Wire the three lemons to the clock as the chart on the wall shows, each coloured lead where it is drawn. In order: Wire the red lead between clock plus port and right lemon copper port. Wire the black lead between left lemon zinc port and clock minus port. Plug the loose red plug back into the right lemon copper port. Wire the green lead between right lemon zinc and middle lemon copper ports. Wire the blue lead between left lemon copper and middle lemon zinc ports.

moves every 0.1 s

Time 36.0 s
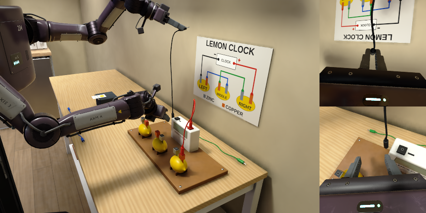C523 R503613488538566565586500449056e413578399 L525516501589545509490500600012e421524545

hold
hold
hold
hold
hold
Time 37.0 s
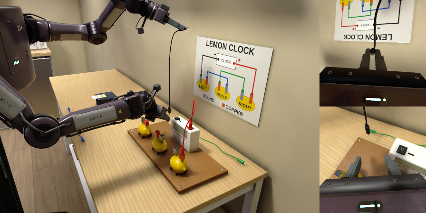C523 R503613488538566565586500449056e413578399 L525516501589545509490500600012e421524545

hold
hold
hold
hold
hold
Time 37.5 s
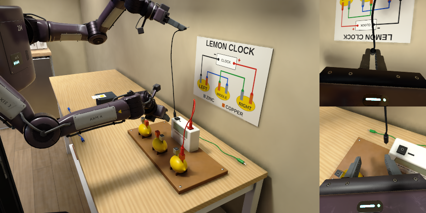C523 R503613488538566565586500449056e413578399 L525516501589545509490500600012e421524545

hold
hold
hold
hold
hold
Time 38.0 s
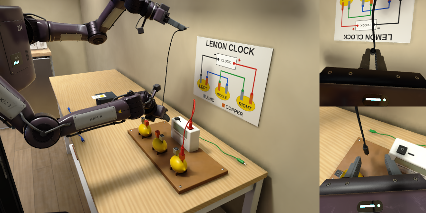C523 R503613488538566565586500449056e413578399 L525516501589545509490500600012e421524545

hold
hold
hold
hold
hold
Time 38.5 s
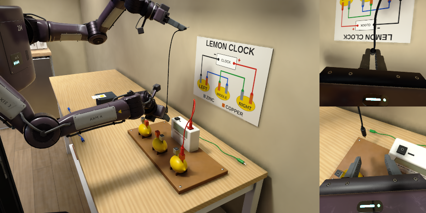C523 R503613488538566565586500449056e413578399 L525516501589545509490500600012e421524545

hold
hold
hold
hold
hold
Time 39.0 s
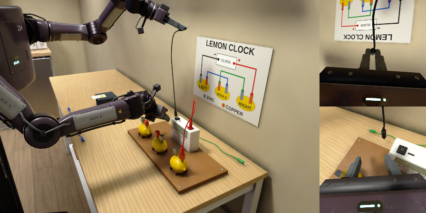C523 R503613488538566565586500449056e413578399 L525516501589545509490500600012e421524545

hold
hold
hold
hold
hold
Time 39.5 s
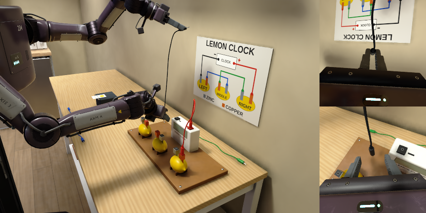C523 R503613488538566565586500449056e413578399 L525516501589545509490500600012e421524545

hold
hold
hold
hold
hold
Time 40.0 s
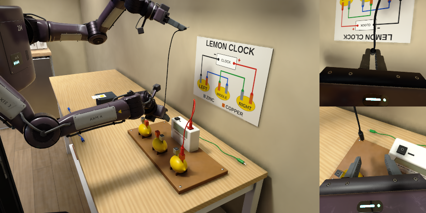C523 R503613488538566565586500449056e413578399 L525516501589545509490500600012e421524545

hold
hold
hold
hold
hold
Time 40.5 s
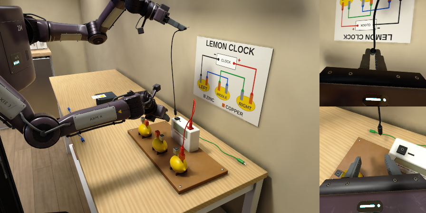C523 R503613488538566565586500449056e413578399 L525516501589545509490500600012e421524545

hold
hold
hold
hold
hold
